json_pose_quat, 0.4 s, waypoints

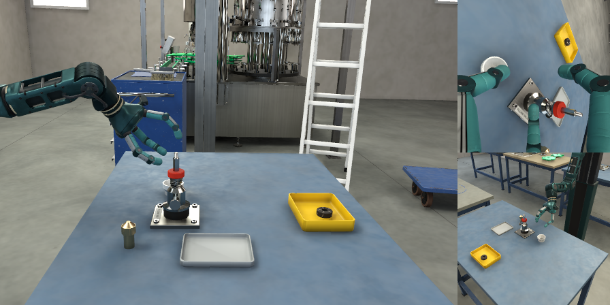R 627 41 137, 78 -11 -62, 20 -89 41, 76, tips 0 -46 153, 41 23 153, -40 23 153. Base. Camera 646 -929 416, 14 95 -28, 99 -14 3
{"arm": {"position": [0.627, 0.041, 0.137], "rotation": [0.146, 0.881, 0.181, 0.411], "gripper": 0.076, "thumb": [0.000, -0.046, 0.153], "index": [0.041, 0.023, 0.153], "middle": [-0.040, 0.023, 0.153]}, "base": [0.000, 0.000, 0.000]}

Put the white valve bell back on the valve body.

{"arm": {"position": [0.618, 0.075, 0.095], "rotation": [0.126, 0.870, 0.212, 0.428], "index": [0.041, 0.024, 0.153]}}
